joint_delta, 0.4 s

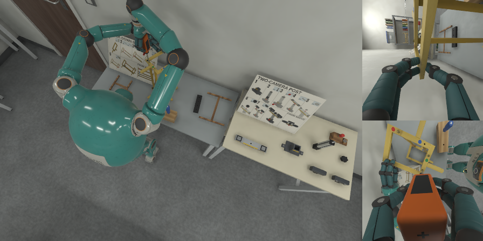R joints 139 46 -88 82 -51 97 69, 424 -30 500, 0 1 -100, -100 5 0, 35, tips 0 -26 145, 12 26 145, -12 26 146. L joints 98 42 -89 64 2 57 82, 551 -68 344, -18 -95 -24, 4 24 -97, 4, tips 0 10 145, 12 -12 146, -12 -11 146. Torso joints 466. Base. Camera -155 -489 1295, 31 12 -94, 40 -92 1

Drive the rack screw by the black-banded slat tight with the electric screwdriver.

R495500504499500504481485t500533485i500472488m500473490 L502500498502498497502496t500469481i500525488m500527485 B500500500
